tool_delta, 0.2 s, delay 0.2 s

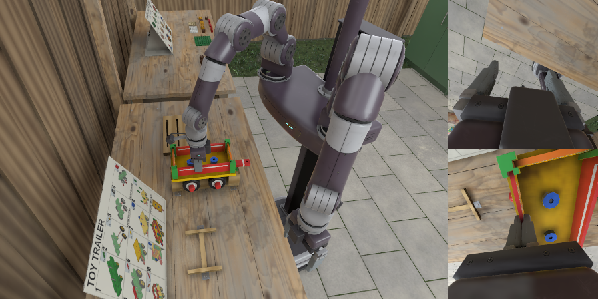R -73 780 726, 1 100 1, -16 -1 99, 5. L 219 712 378, 0 100 0, -41 0 91, 94. Base. Camera 1693, 2 69 72, 100 -3 0

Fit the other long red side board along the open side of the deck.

R500500504500500500525 L500500500500500500501 B500500500
